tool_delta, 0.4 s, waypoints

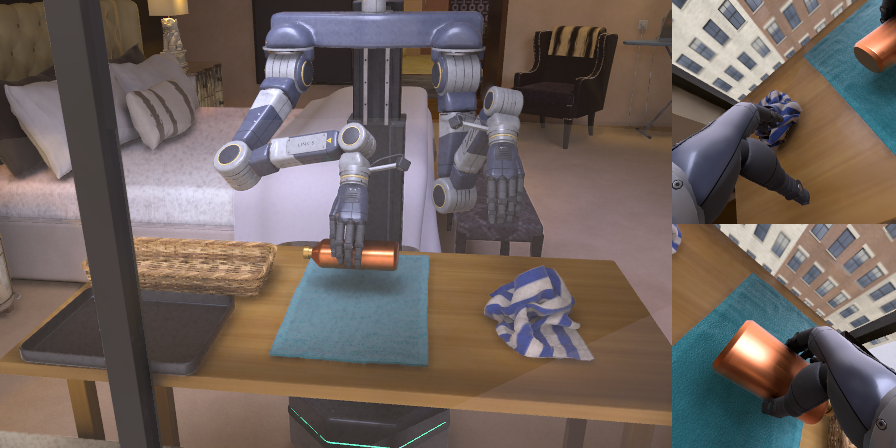R 40 523 1184, 0 100 0, -15 0 -99, 76, tips 16 3 125, 21 94 126, 4 94 125, -13 94 122, -28 93 108. L 334 454 1249, 0 100 0, 15 0 99, 96, tips 15 12 123, 21 -106 124, 4 -106 125, -13 -107 122, -28 -104 102. Base. Camera 617, 0 36 93, 100 1 0

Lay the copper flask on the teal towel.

R526514539500500500486t498523499i500489501m500492500r500496500l500500500 L500500500500500500500
